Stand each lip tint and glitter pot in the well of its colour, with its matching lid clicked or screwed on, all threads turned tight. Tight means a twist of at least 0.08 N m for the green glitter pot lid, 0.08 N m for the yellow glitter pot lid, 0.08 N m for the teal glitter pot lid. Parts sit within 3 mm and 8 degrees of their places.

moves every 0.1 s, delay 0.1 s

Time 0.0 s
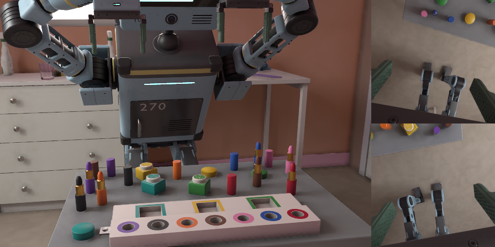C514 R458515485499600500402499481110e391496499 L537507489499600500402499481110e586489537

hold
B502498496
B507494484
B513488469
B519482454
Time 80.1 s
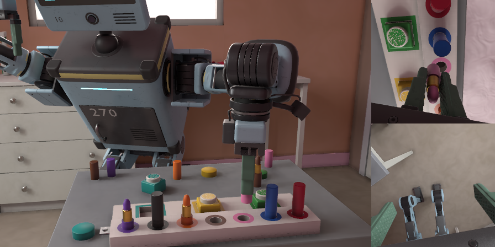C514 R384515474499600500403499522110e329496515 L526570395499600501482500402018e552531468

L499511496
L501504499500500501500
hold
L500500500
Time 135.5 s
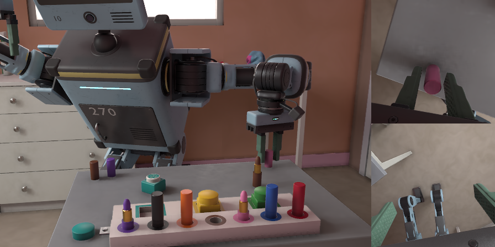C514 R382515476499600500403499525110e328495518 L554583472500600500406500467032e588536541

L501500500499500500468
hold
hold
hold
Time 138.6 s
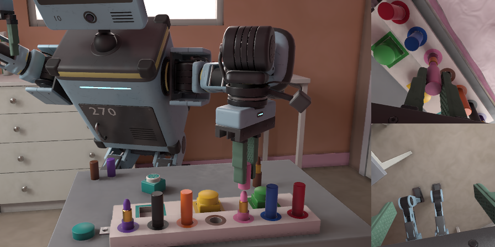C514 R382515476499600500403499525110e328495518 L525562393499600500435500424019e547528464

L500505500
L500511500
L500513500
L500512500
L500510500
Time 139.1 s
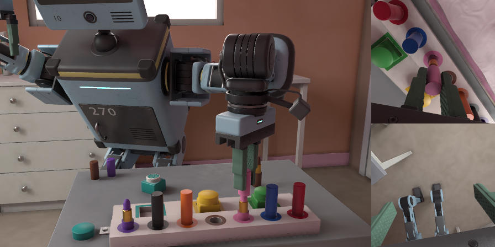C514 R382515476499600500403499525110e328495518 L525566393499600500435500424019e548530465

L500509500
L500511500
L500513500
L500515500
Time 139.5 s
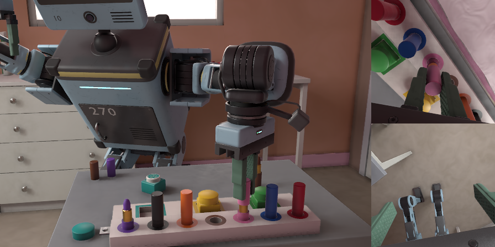C514 R382515476499600500403499525110e328495518 L525570393499600500435500424019e549532465

L500515500
L500515500
L500518500
L500519500
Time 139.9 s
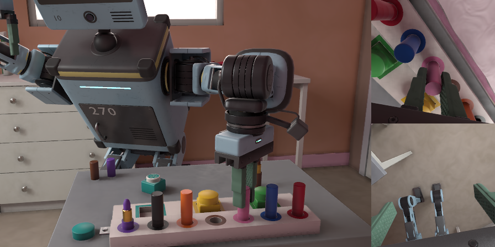C514 R382515477499600500403499525110e328495518 L525573393500600499435499424019e549533465

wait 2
L500512500
L500506499
L500503500
L500501500500500500513
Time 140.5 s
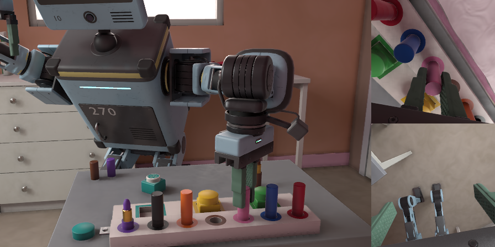C514 R382515476499600500403499525110e328495518 L525573393500600500435500424019e549533465

hold
L500500500
L500499500
L500498500
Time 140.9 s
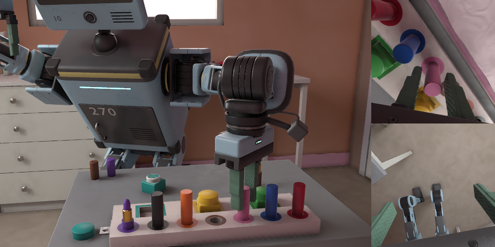C514 R382515476499600500403499525110e328495518 L525574393500600500435500424032e549533465

L500493500
L500486500
L500477501
L501472505
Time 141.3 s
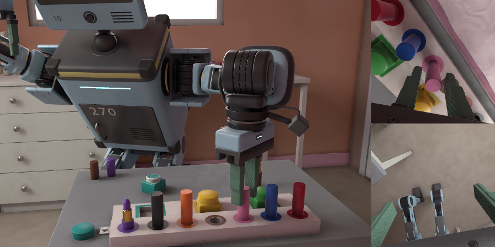C514 R382515476499600500403499525110e328495518 L525569393500600500435500424032e549531465

L506476520
L512485537
L517494548
L518499553
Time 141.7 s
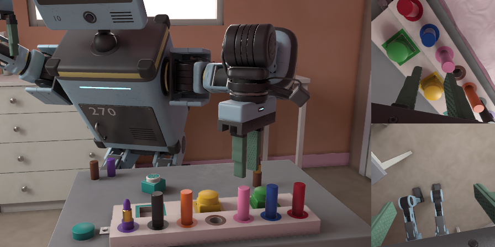C514 R382515476499600500403499525110e328495518 L528560404500600499435499424032e560530474

L518501555e539503540
L517503555e536501543
L517507554
L516511551
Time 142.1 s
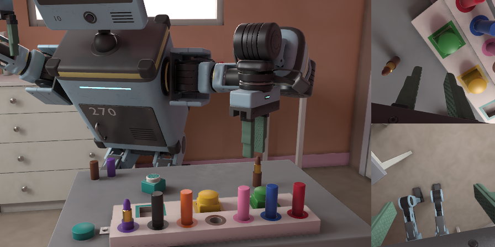C514 R382515476499600500403499525110e328495518 L536561427500600499435499424032e576532492

L512514539
L508515525
L504511512
hold
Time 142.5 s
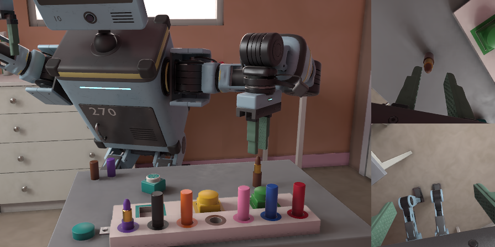C514 R382515476499600500403499525110e328495518 L540566441500600499435499424032e581534503

hold
hold
hold
L500508500
L500516500
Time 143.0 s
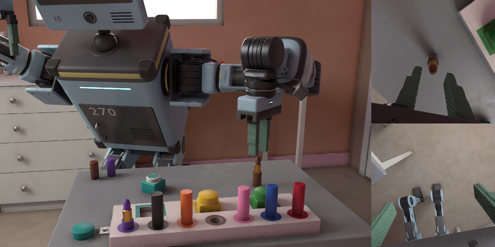C514 R382515476499600500403499525110e328495518 L540567441500600500435499424032e582534504

L500525500
L500529500
L500526500500501500500
L500517500
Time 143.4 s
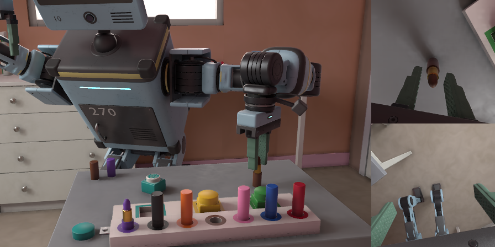C514 R382515476499600500403499525110e328495518 L540578441500600500435500424032e582535505

L500508500500500500500
hold
L500500500
L500500500500500500468
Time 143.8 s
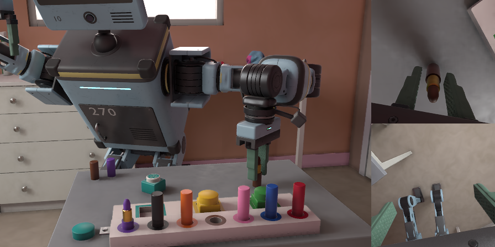C514 R382515476499600500403499525110e328495518 L540581441500600500435500424032e582535505

hold
hold
hold
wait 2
L498491497
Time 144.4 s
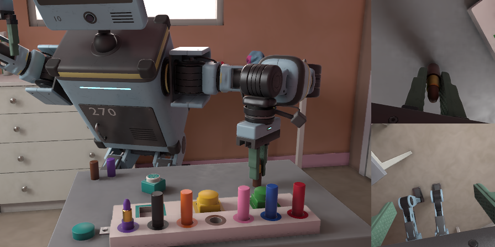C514 R382515476499600500403499525110e328495518 L540581441500600500435500424018e582535505

L496482492
L489478480
L482480468
L476483459e475495456
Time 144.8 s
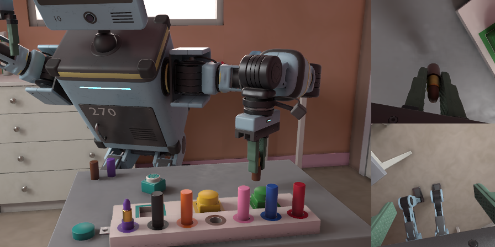C514 R382515476499600500403499525110e328495518 L537574435500600500435500424018e578535496

L475487455e471493456
L475491454e468494458
L475495455e466496461
L474498455e463496463
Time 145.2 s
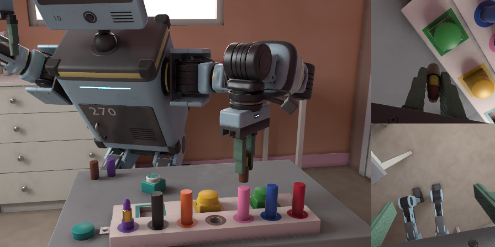C514 R382515476499600500403499525110e328495518 L526569416500600501435500424018e564532477

L475500455e460496465
L476504456e458497468
L478508460e459498473
L484512471
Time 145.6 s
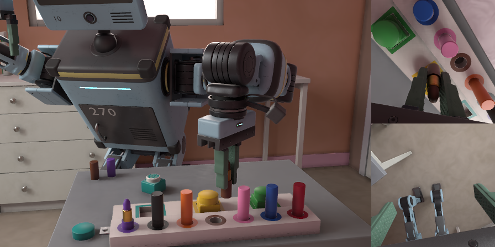C514 R382515476499600500403499525110e328495518 L516569398500600501435501424018e546531464

L493513485
L499509494
hold
L500501500
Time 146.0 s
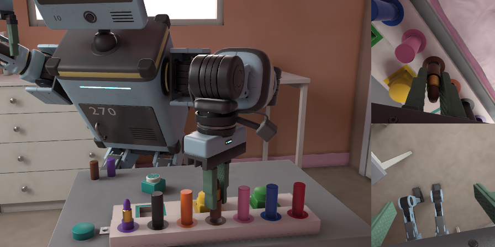C514 R382515476499600500403499525110e328495518 L513573392500600500435500424018e542532461

hold
hold
hold
L500503500
L500507500
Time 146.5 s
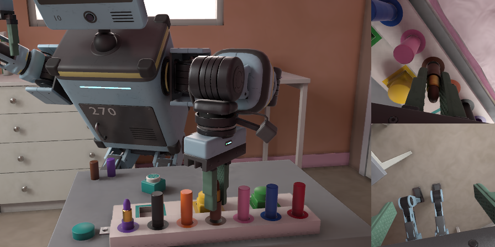C514 R382515476499600500403499525110e328495518 L513573391500600500435500424018e543532461

L500510500
L500511500
L500510500
L500509500
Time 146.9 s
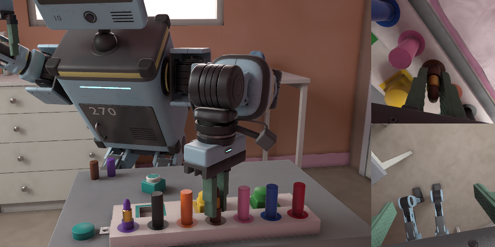C514 R382515476499600500403499525110e328495518 L513578391500600500435500424018e543534462

hold
L500502500
hold
hold
L500500500500500500514
